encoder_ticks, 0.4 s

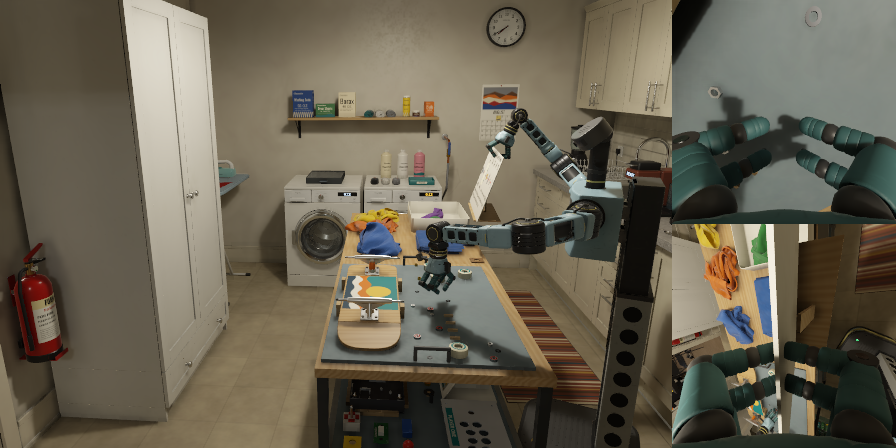R joints 118 67 -70 79 -85 111 -1, 483 -418 410, 42 13 -90, -86 -27 -44, 0, tips 19 -7 107, 19 6 108, -19 6 108, -19 -7 108. L joints 92 67 -100 89 -89 81 -89, 496 384 50, 0 -1 -100, -36 -93 1, 24, tips 19 20 109, 19 -20 109, -19 -20 109, -19 20 109. Torso joints 688. Base. Camera 54 1954 738, 45 -85 -26, -88 -47 -1
3391,2808,1252,2952,1077,3311,2041,0,19,-7,107,19,6,108,-19,6,108,-19,-7,108,3091,2805,912,3064,1038,2974,1039,24,19,20,109,19,-20,109,-19,-20,109,-19,20,109,688,0,0,2048

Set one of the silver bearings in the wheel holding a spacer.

3392,2808,1253,2952,1076,3310,2041,0,19,3,97,19,-7,99,-19,-7,98,-19,10,89,3081,2877,918,3027,1034,2976,1154,24,19,20,109,19,-20,109,-19,-20,109,-19,20,109,688,0,0,2048
